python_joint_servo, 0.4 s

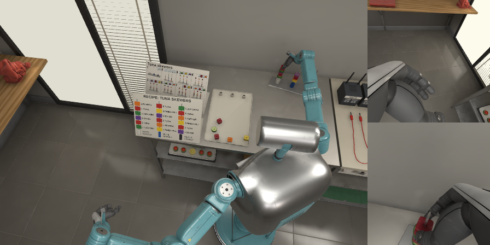R joints 72 42 -13 32 36 -68 33, 628 -582 172, 23 40 -89, 59 -78 -19, 12, tips 15 29 124, 15 65 125, 7 45 63. L joints 110 115 -68 70 102 -96 36, 218 684 340, 37 -64 -67, -52 -74 42, 36, tips 15 -21 125, 21 -72 126, 4 -72 125. Torso joints 353. Base. Camera -176 470 1433, 49 -19 -85, -45 -89 -6
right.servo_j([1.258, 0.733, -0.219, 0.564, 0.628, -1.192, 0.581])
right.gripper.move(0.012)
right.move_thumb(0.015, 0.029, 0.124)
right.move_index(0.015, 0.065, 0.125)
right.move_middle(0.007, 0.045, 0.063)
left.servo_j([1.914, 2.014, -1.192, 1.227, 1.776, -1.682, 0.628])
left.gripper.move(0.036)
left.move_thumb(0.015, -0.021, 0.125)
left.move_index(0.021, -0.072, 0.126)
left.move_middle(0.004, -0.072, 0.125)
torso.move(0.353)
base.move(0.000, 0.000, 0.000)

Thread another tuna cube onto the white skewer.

right.servo_j([1.263, 0.733, -0.220, 0.560, 0.628, -1.195, 0.579])
right.gripper.move(0.000)
right.move_thumb(0.015, 0.034, 0.123)
right.move_index(0.016, 0.061, 0.124)
left.move_thumb(0.015, -0.022, 0.125)
left.move_index(0.021, -0.073, 0.126)
left.move_middle(0.005, -0.073, 0.125)
